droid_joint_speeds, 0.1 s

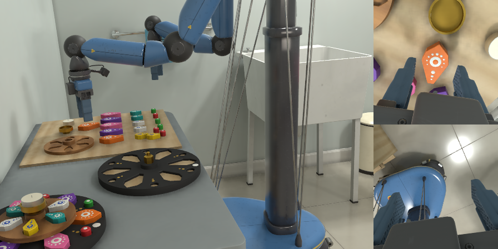R joints 20 -7 120 0 -114 -10, 362 -318 880, 0 0 -100, -17 -99 0, 94. L joints -1 24 76 0 -100 27, 583 209 855, 0 0 -100, 44 -90 0, 54. Torso joints 710. Base. Camera 267 1516 1207, -1 -95 -30, -100 3 -6

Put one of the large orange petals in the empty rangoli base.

[0.00, 0.00, 0.01, 0.00, 0.00, 0.00, 0.00, 0.01, -0.03, -0.12, 0.00, 0.15, -0.05, 0.43, -0.001, 0.000, 0.000, 0.00]
